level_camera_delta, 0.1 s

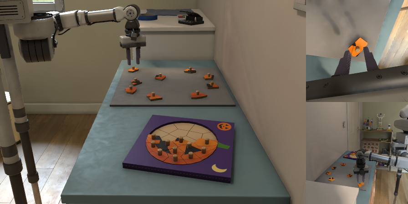R -96 396 1447, -1 100 0, -94 -1 -35, 32. Base. Camera 1229, 0 38 92, 100 1 0

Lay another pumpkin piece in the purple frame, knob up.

R499514499 B500500500
